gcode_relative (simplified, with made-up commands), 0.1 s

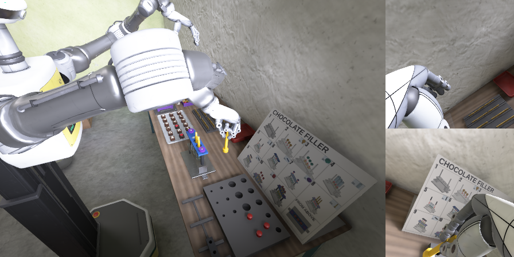R 669 -194 231, 2 0 -100, 94 -35 2, 1, tips 17 40 134, 25 57 135, 7 59 135, -11 46 60. L 656 251 472, 0 0 -100, -100 0 0, 104, tips 9 10 133, 25 -112 135, 6 -113 135, -11 -113 131. Base. Camera 371 -698 697, 24 76 -60, 94 -33 -4

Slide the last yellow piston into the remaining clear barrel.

T1 G91 G1 X-10.5 Y17.2 Z9.4 A0.0 B-0.1 C1.4 S0.0
